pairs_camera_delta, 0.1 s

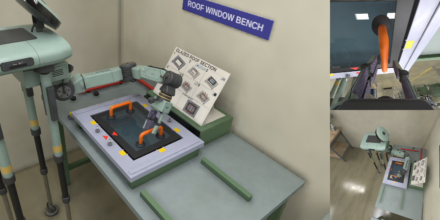R -64 84 1344, -40 91 13, 63 37 -68, 41. Base. Camera 953, 8 -84 -53

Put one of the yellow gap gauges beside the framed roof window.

position x=-3 y=-34 z=-9 rotation rx=+0.6 ry=+0.7 rz=+0.0 grip=-4 | base forward=+0 left=+0 turn_left=+0.0
